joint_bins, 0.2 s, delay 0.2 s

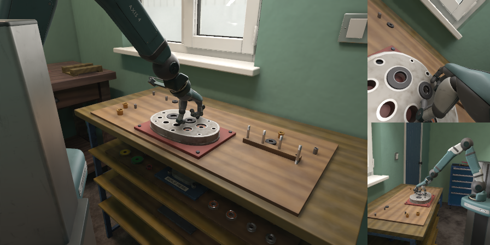R joints 62 15 126 2 0, 300 -427 50, 0 0 -100, 46 -89 0, 32, tips 16 14 108, 16 79 109, 6 43 73. Torso joints 552. Base. Camera -421 -224 385, 88 -22 -41, -24 -97 1

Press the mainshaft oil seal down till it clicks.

128 126 127 131 128 86 128 128 128 128 128 128 128 128 128 128 128 128 128
